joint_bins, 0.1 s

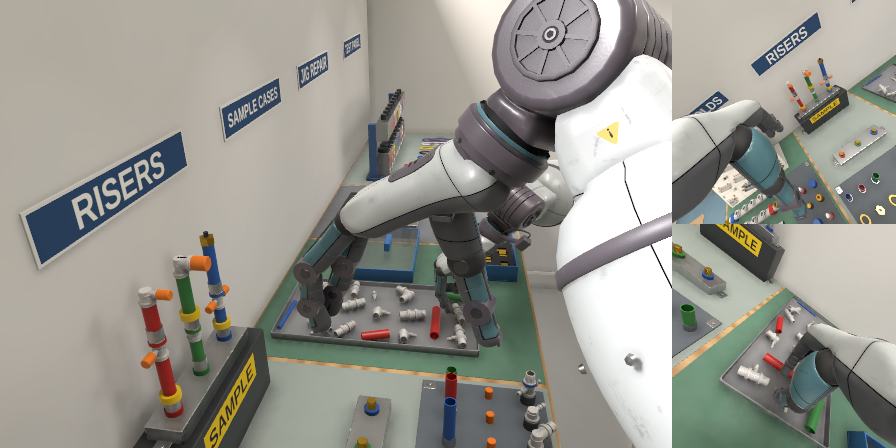R joints 73 60 -57 131 45 -78 53, 601 -194 63, -5 -1 -100, 98 19 -6, 11, tips 21 36 153, 23 81 155, 9 54 93. L joints 89 70 -20 119 78 -106 35, 584 418 445, 0 0 -100, -100 0 0, 119, tips 22 14 152, 30 -130 154, 6 -130 154. Torso joints 458. Base. Camera 494 798 714, 33 -85 -41, -94 -33 -6

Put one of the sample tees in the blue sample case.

127 125 127 127 125 127 129 24 128 128 128 128 128 128 128 128 128 128 128 128 128 128 128 128 255 128 128 128 128 128 128 128 128 128 128 128 128 128
